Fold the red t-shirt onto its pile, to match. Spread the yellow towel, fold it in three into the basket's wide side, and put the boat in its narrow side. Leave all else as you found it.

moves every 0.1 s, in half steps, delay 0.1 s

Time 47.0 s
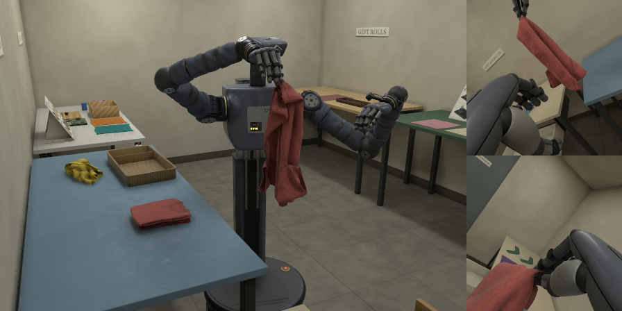C517 R532539553524577440529436429000t516538625i522552626m505552627r488547622l472549609e440546618 L617594617460585466564553556060t515491624i521416626m504415625r488415621l474417611e646631687

R494500500 L496498498500502500500 B500500507
B504500502
B512500500
L500502497 B523500499
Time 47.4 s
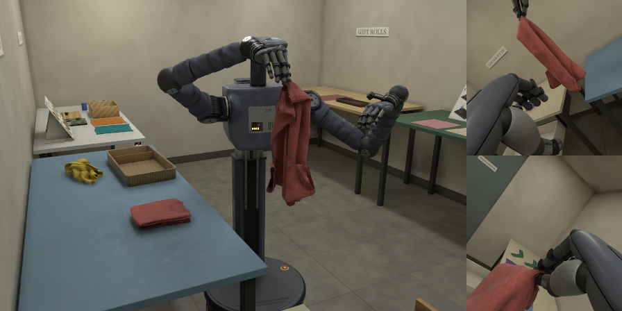C517 R535538552525576440530435430000t516538625i522552626m505552627r488547622l472549609e442546615 L619593618461585465564553556060t515491624i521416626m504415625r488415621l474417611e647631686

B534500499
B543500500
B551500500
B558500500
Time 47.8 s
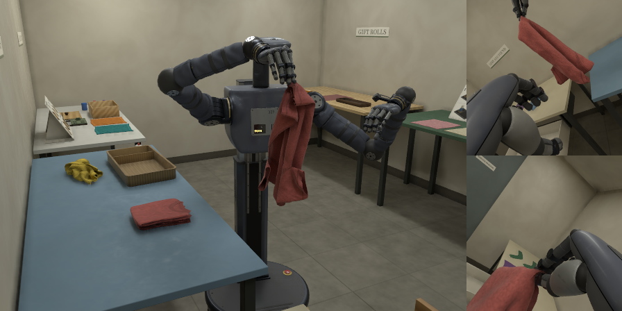C517 R538539536525576441530436430000t516538625i522552626m505552627r488547622l472549609e445547597 L622594602461585465564553556060t515491624i521416626m504415625r488415621l474417611e650631669

B563500500
B565500501
B566500501
B565500500
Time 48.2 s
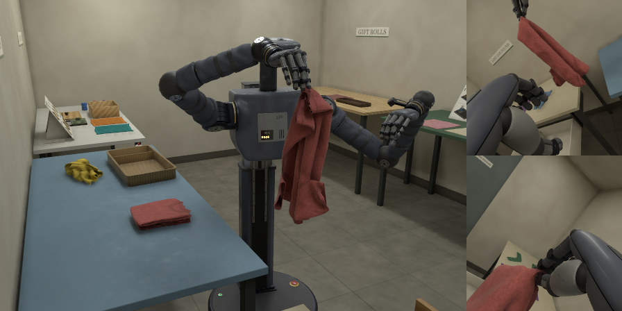C517 R545539509525577441530436430000t516538625i522552626m505552627r488547622l472549609e452547569 L628594574461585465564553556060t515491624i521416626m504415625r488415621l474417611e657631641

B562500500
B557500500
B551500500
B543500500
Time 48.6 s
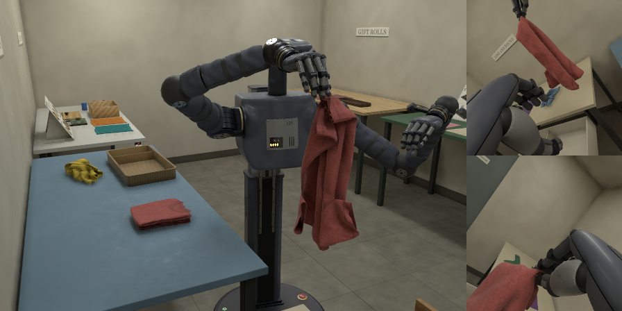C517 R550539482525577441530436430000t516538625i522552626m505552627r488547622l472549609e457546545 L634594548461585465564553556060t515491624i521416626m504415625r488415621l474417611e662631616

B533500500
B523500500
B512500500
B503500499
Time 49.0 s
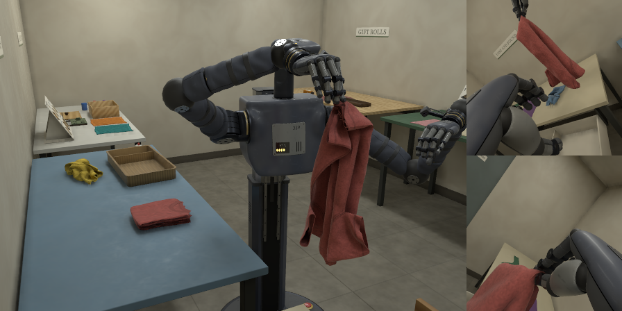C517 R553539469525577441530436430000t516538625i522552626m505552627r488547622l472549609e459546534 L637594535461585465564552557060t515491624i521416626m504415625r488415621l474417611e664631605

B499500493
B500500485
B500500476
B500500468
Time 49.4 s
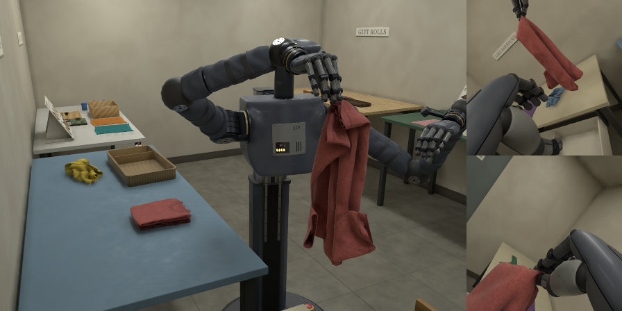C517 R549538470523576440528435429000t516538625i522552626m505552627r488547622l472549609e456546537 L634594533460585466565553554060t515491624i521416626m504415625r488415621l474417611e663631601

L497500497 B500500460
R496498504 L497498500 B500500454
R496498504 B500500448
B500500442
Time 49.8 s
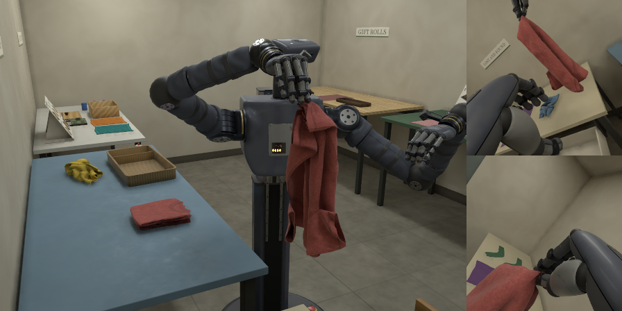C517 R528539470515577437519436426000t516538625i522552626m505552627r488547622l472549609e443547550 L621594521456585472572553546060t515491624i521416626m504415625r488415621l474417611e658631584

L497500500 B500500436
B500500431
R496498501 B500500427
B500500424
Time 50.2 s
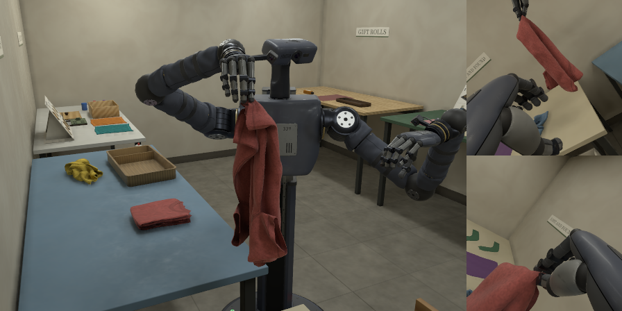C517 R496539475503577436504436424000t516539625i522552626m505552627r488547622l472549609e429547572 L597594507451585481579553530060t515491624i521416626m504415625r488415621l474417611e646631560

B500500421
Rt505542477 B500500419
L500500500 B500500418
B500500418
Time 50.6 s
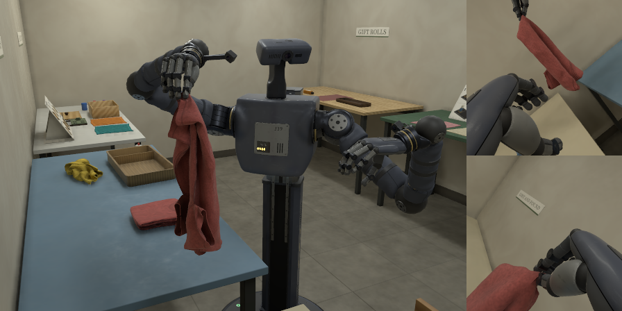C517 R459539490487577437485436425000t516539625i522552626m505552627r488547622l472549609e418547600 L566594497448585494584553510060t515491624i521416626m504415625r488415621l474417611e625631536

B500500418
B500500420
B500500422
B500500425
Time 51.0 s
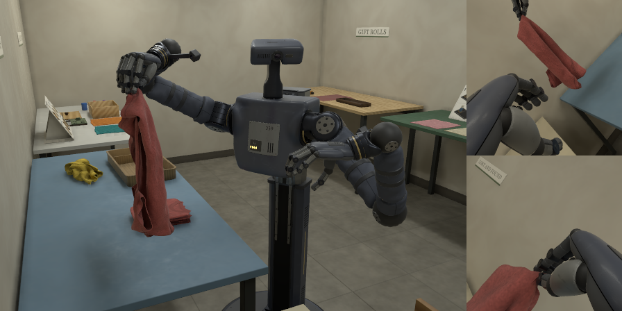C517 R427539514472576442467436431000t515539625i522552626m505552627r488547622l472549609e414547631 L532594494448585507584553489060t515491624i521416626m504415625r488415621l474417611e600631518

B500500429
B500500434
B500500439
B500500444
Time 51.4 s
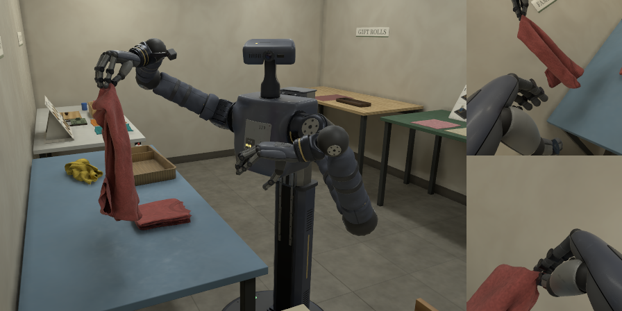C517 R405539541460576449453436439000t515539625i522552626m505552627r488547622l472549609e417547657 L503594499450585518580553472060t515491624i521416626m504415625r488415621l474417611e576631508

B500500450
R501500499 B500500457
R503500497 L503500500 B500500465
B500500472
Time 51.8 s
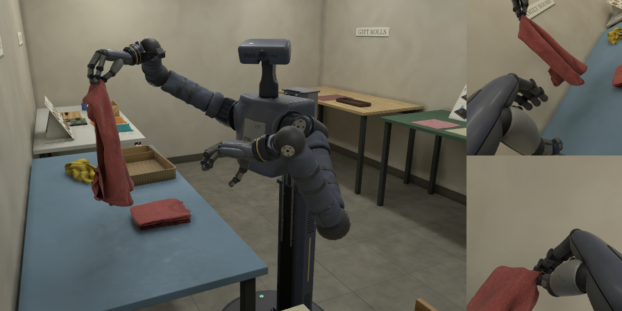C517 R394539561453576455445436447000t515539625i522552626m505552627r488547622l472549609e422547673 L485594506454585525575553460060t515491624i521416626m504415625r488415621l474417611e559631504

L503500497 B500500480
B500500488
R503498497
L503500500
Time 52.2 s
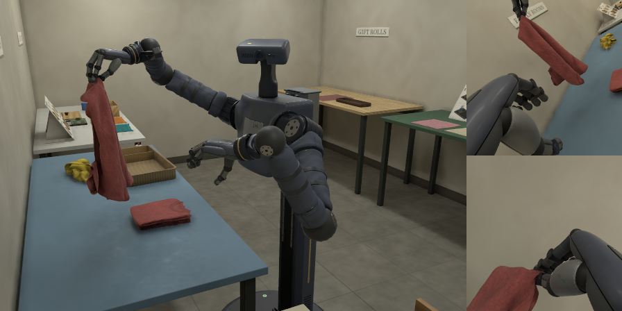C517 R391539569451576458442436450000t515539625i522552626m505552627r488547622l472549609e424547677 L478594509455585527573553456060t515491624i521416626m504415625r488415621l474417611e554631503

hold
hold
L500498500
R499500501
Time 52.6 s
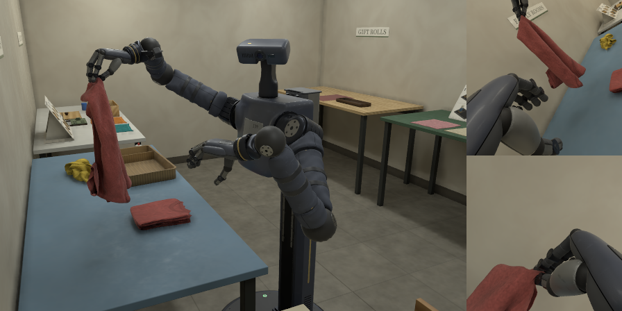C517 R391539568451576458442436450000t515539625i522552626m505552627r488547622l472549609e424546677 L479594509455585527573553456060t515491624i521416626m504415625r488415621l474417611e554631503

hold
hold
hold
hold
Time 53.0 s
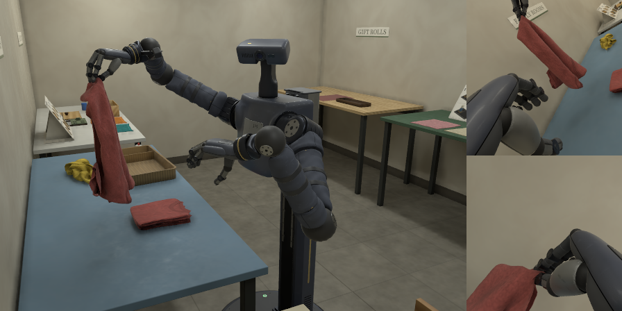C517 R391539568451576458442436450000t515539625i522552626m505552627r488547622l472549609e424547677 L479594508455585527573553456060t515491624i521416626m504415625r488415621l474417611e554631503

hold
hold
hold
hold
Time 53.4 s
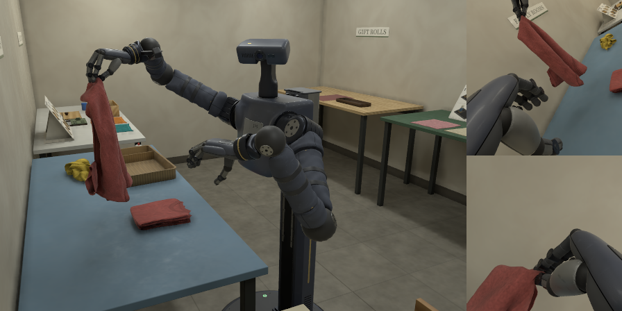C517 R391539568451576458442436450000t515539625i522552626m505552627r488547622l472549609e424547677 L479594509455585527573553456060t515491624i521416626m504415625r488415621l474417611e554631503

hold
hold
hold
hold
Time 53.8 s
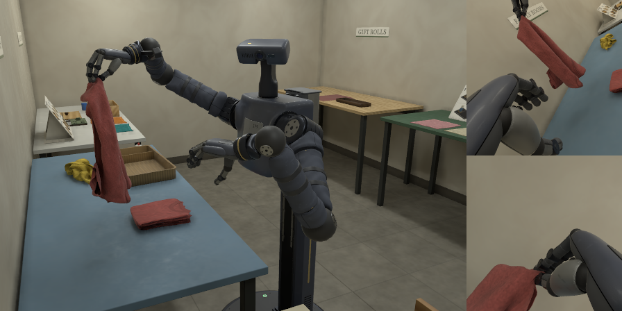C517 R391539568451576458442436450000t515539625i522552626m505552627r488547622l472549609e424547677 L479594508455585527573553456060t515491624i521416626m504415625r488415621l474417611e554631503

hold
hold
hold
hold
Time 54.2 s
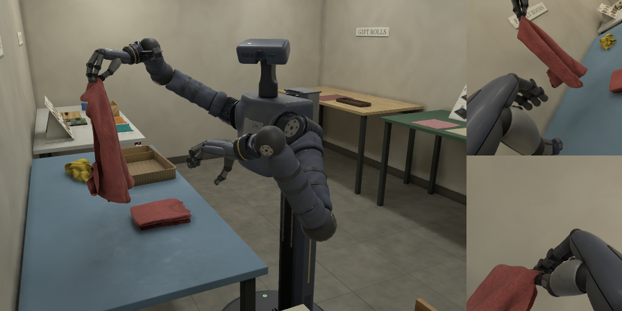C517 R391539568451576458442436450000t515539625i522552626m505552627r488547622l472549609e424547677 L479594508455585527573553456060t515491624i521416626m504415625r488415621l474417611e554631503

hold
hold
hold
hold
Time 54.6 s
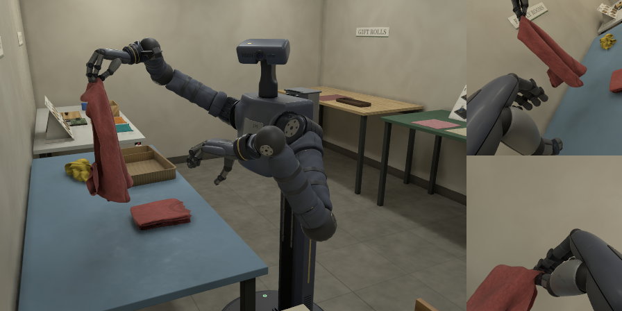C517 R391539568451576458442436450000t515539625i522552626m505552627r488547622l472549609e424547677 L479594509455585527573553456060t515491624i521416626m504415625r488415621l474417611e554631503

hold
hold
hold
hold
